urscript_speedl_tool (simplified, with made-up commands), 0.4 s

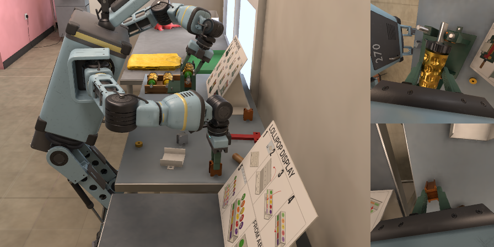R 103 718 1124, -2 100 0, -17 -1 99, 25. L 16 554 1620, -47 88 0, 88 47 1, 50. Base. Camera 762, 0 45 89, 100 0 0

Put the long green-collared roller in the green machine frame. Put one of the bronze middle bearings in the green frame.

right: speedl(in_tool([0.000, 0.000, 0.000, 0.00, 0.00, 0.00]), a=5)
right: rq_move(217)
left: speedl(in_tool([0.000, 0.063, 0.115, 0.08, -0.01, 0.00]), a=5)
left: rq_move(161)
set_base([0.000, 0.000, 0.000])
